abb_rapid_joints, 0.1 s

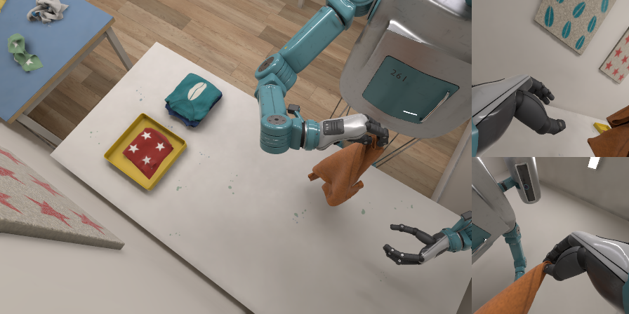R joints 64 21 -34 80 138 -85 -61, 400 -33 567, -34 74 -58, -32 49 81, 0, tips 15 43 123, 20 55 125, 5 54 124. L joints 43 59 -76 95 40 19 96, 486 172 280, 12 -96 -27, -99 -9 -11, 48, tips 16 -15 124, 21 -78 126, 4 -78 126. Torso joints 470. Base. Camera 774 -122 1196, -27 -22 -94, -54 84 -5
T_ROB_R: MoveAbsJ [64.4,21.1,-34.3,79.7,138.3,-85.0,-60.7], vmax, fine, tool0;
T_ROB_R: g_MoveTo 0.0;
T_ROB_R: Set_thumb [14.9,43.1,122.7];
T_ROB_R: Set_index [20.5,54.8,125.0];
T_ROB_R: Set_middle [4.5,54.3,123.7];
T_ROB_L: MoveAbsJ [43.0,59.3,-76.1,94.6,40.0,18.9,95.6], vmax, fine, tool0;
T_ROB_L: g_MoveTo 48.1;
T_ROB_L: Set_thumb [15.6,-15.1,124.4];
T_ROB_L: Set_index [20.8,-78.1,125.6];
T_ROB_L: Set_middle [4.4,-78.2,125.5];
Set_torso [469.9];
Set_base [0.0,0.0,0.0];

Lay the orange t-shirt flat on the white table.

T_ROB_R: Set_thumb [17.4,57.5,116.7];
T_ROB_R: Set_index [20.5,43.7,120.7];
T_ROB_R: Set_middle [4.8,51.4,122.7];
T_ROB_L: MoveAbsJ [34.9,57.2,-67.6,97.7,44.5,17.2,87.1], vmax, fine, tool0;
T_ROB_L: g_MoveTo 42.9;
T_ROB_L: Set_thumb [15.6,-18.8,123.9];
T_ROB_L: Set_index [20.8,-75.0,125.1];
T_ROB_L: Set_middle [4.4,-76.2,125.5];
